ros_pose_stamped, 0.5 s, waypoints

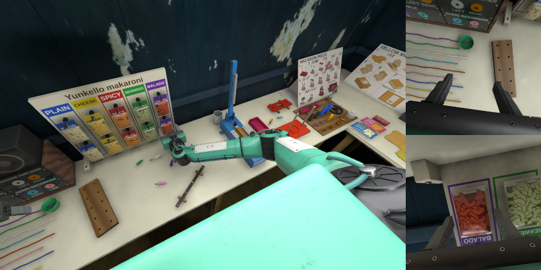R 719 -107 106, 99 2 -16, -2 100 0, 72. L 472 419 233, 34 0 -94, 0 -100 0, 73. Base. Camera 136 -19 748, 57 -28 -78, -43 -90 1
right_pose: {position: {x: 0.7194, y: -0.1066, z: 0.1058}, orientation: {x: -0.008, y: 0.763, z: 0.005, w: 0.646}}
right_gripper: {position: 0.0724}
left_pose: {position: {x: 0.4723, y: 0.4186, z: 0.2333}, orientation: {x: -0.985, y: 0.002, z: -0.173, w: 0.001}}
left_gripper: {position: 0.0727}
base: {forward: 0.0000, left: 0.0000, turn_left: 0.000}

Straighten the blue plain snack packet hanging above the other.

right_pose: {position: {x: 0.6646, y: -0.1075, z: 0.1109}, orientation: {x: -0.008, y: 0.763, z: 0.005, w: 0.646}}
left_pose: {position: {x: 0.4723, y: 0.4186, z: 0.2334}, orientation: {x: -0.985, y: 0.002, z: -0.173, w: 0.001}}
base: {forward: -0.0001, left: 0.0001, turn_left: 0.000}
